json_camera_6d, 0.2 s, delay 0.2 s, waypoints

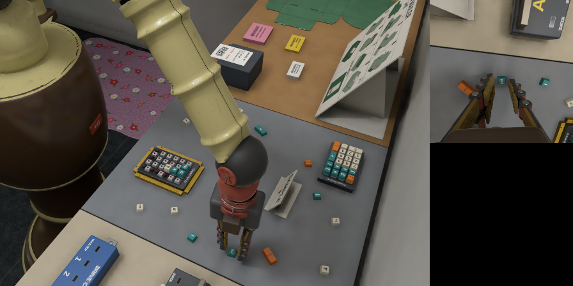R 38 212 807, -1 67 74, -96 -22 18, 27. Base. Camera 779, 0 -67 -74
{"arm": {"position": [0.038, 0.212, 0.807], "rotation": [-0.287, 0.711, -0.643, -0.958, -0.220, 0.184], "gripper": 0.027}, "base": [0.000, 0.000, 0.000]}

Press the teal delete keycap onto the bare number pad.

{"arm": {"position": [0.038, 0.218, 0.813], "rotation": [-0.287, 0.711, -0.642, -0.958, -0.221, 0.184], "gripper": 0.027}, "base": [0.000, 0.000, 0.000]}
